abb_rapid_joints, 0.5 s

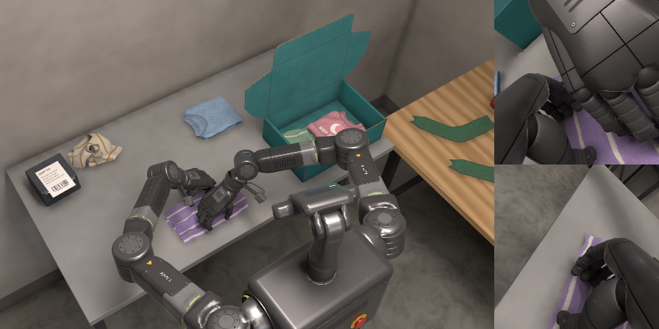R joints 77 32 -92 93 98 -48 -38, 441 -20 15, 0 1 -100, 0 100 1, 48, tips 15 15 124, 21 78 125, 4 79 125, -13 79 122, -28 81 109. L joints 80 15 -93 61 113 -54 -57, 542 -20 15, 0 -1 -100, 0 100 -1, 48, tips 15 -15 124, 21 -78 125, 4 -79 125, -12 -79 121, -28 -81 109. Torso joints 285. Base. Camera -349 486 1560, 48 -36 -80, -57 -82 3
T_ROB_R: MoveAbsJ [77.1,32.2,-92.4,93.5,97.9,-48.0,-37.6], vmax, fine, tool0;
T_ROB_R: g_MoveTo 48.3;
T_ROB_R: Set_thumb [15.4,15.2,124.1];
T_ROB_R: Set_index [20.7,78.5,125.3];
T_ROB_R: Set_middle [3.9,78.6,125.4];
T_ROB_R: Set_ring [-12.7,78.8,121.9];
T_ROB_R: Set_little [-27.7,80.9,109.3];
T_ROB_L: MoveAbsJ [79.9,15.0,-92.8,60.5,113.4,-53.6,-56.6], vmax, fine, tool0;
T_ROB_L: g_MoveTo 48.4;
T_ROB_L: Set_thumb [15.2,-15.0,124.3];
T_ROB_L: Set_index [20.9,-78.4,125.5];
T_ROB_L: Set_middle [3.8,-78.5,125.0];
T_ROB_L: Set_ring [-12.1,-79.1,121.3];
T_ROB_L: Set_little [-27.9,-80.5,109.3];
Set_torso [285.1];
Set_base [0.0,0.0,0.0];

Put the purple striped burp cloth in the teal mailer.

T_ROB_R: MoveAbsJ [76.8,32.1,-92.4,93.1,98.0,-48.0,-38.0], vmax, fine, tool0;
T_ROB_R: g_MoveTo 37.7;
T_ROB_R: Set_thumb [15.1,20.1,124.1];
T_ROB_R: Set_index [20.7,72.4,125.3];
T_ROB_R: Set_middle [3.8,72.6,125.3];
T_ROB_R: Set_ring [-12.7,71.8,122.0];
T_ROB_R: Set_little [-27.7,76.0,109.3];
T_ROB_L: MoveAbsJ [79.7,14.9,-92.8,60.1,113.6,-53.6,-56.9], vmax, fine, tool0;
T_ROB_L: g_MoveTo 37.8;
T_ROB_L: Set_thumb [15.0,-20.0,124.2];
T_ROB_L: Set_index [20.9,-72.4,125.5];
T_ROB_L: Set_middle [3.8,-72.4,125.0];
T_ROB_L: Set_ring [-12.1,-74.1,121.3];
T_ROB_L: Set_little [-27.9,-74.3,109.3];
Set_base [0.1,0.0,0.0];
